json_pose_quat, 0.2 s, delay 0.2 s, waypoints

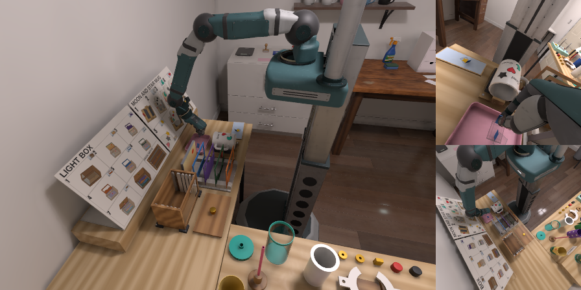R 480 46 95, 13 -21 -97, -98 14 -16, 0, tips 15 41 124, 17 51 125, 7 44 63. Base. Camera 39 922 849, 28 -71 -65, -94 -33 -5
{"arm": {"position": [0.480, 0.046, 0.095], "rotation": [0.022, 0.643, -0.755, 0.123], "gripper": 0.000, "thumb": [0.015, 0.041, 0.124], "index": [0.017, 0.051, 0.125], "middle": [0.007, 0.044, 0.063]}, "base": [0.000, 0.000, 0.000]}

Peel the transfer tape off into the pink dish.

{"arm": {"position": [0.484, 0.048, 0.063], "rotation": [0.020, 0.643, -0.755, 0.125], "gripper": 0.001, "thumb": [0.017, 0.053, 0.120], "index": [0.019, 0.039, 0.121], "middle": [0.007, 0.045, 0.063]}, "base": [0.000, 0.000, 0.001]}
